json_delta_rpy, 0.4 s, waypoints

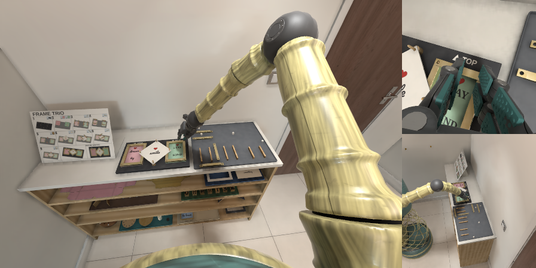R 865 -3 93, 46 34 -82, 6 -93 -35, 25. Base. Head -9 40. Camera 134 -13 721, 75 -11 -65, -15 -99 0

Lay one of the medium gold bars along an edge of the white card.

{"arm": {"position": {"x": 24.7, "y": -19.5, "z": -0.2}, "rotation": {"roll": 4.1, "pitch": 14.2, "yaw": -22.6}}, "head": {"pan": 0.1, "tilt": 0.0}}
